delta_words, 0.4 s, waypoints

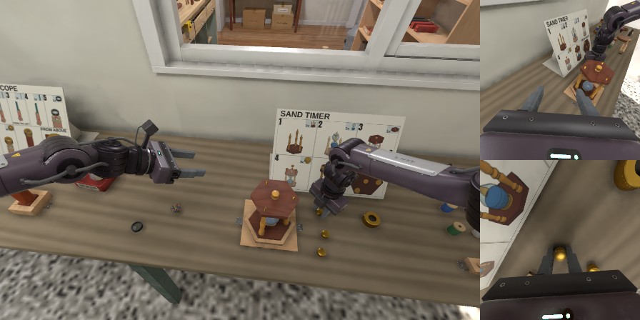R 278 687 393, 0 100 0, 56 0 -83, 24. L -123 451 405, 74 53 41, 49 -1 -87, 64. Base. Head 6 47. Camera 1523, 0 73 68, 100 0 0

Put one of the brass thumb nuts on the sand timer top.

R left 14 up 76 ccw 18 close 9 L right 0 B500500500
